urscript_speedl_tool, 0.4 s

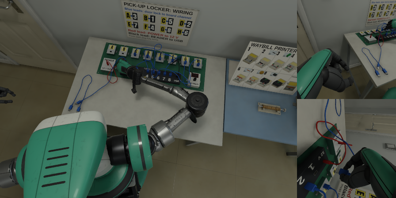R -138 939 547, 12 63 77, -99 1 15, 2, tips 17 35 124, 16 60 126, 7 45 63, -10 43 56, -22 42 51. L -723 846 291, 60 79 -9, -21 5 -98, 9, tips 15 -29 124, 15 -64 126, 7 -43 74, -10 -40 66, -21 -39 59. Base. Camera 1061, 0 95 32, 100 0 0

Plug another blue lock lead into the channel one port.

speedl(in_tool([0.069, -0.037, 0.081, 0.00, -0.02, 0.00]), a=5) # right
rq_move(255) # right
set_thumb([-0.004, -0.033, 0.015]) # right
set_index([-0.006, 0.034, 0.019]) # right
set_middle([0.000, 0.000, -0.003]) # right
set_ring([0.000, 0.000, 0.000]) # right
set_little([0.000, 0.000, 0.000]) # right
speedl(in_tool([0.000, 0.000, 0.000, 0.00, 0.00, 0.00]), a=5) # left
rq_move(230) # left
set_thumb([0.000, 0.000, 0.000]) # left
set_index([0.000, 0.000, 0.000]) # left
set_middle([0.000, 0.000, 0.000]) # left
set_ring([0.000, 0.000, 0.000]) # left
set_little([0.000, 0.000, 0.000]) # left
set_base([0.000, 0.000, 0.000])
